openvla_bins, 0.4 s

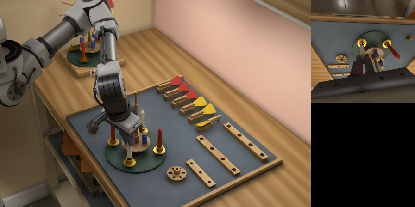R -79 107 1258, 16 66 74, -73 -42 53, 12. Base. Camera 973, 2 -80 -60

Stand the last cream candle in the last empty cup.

128 134 133 128 129 128 0 128 128 128
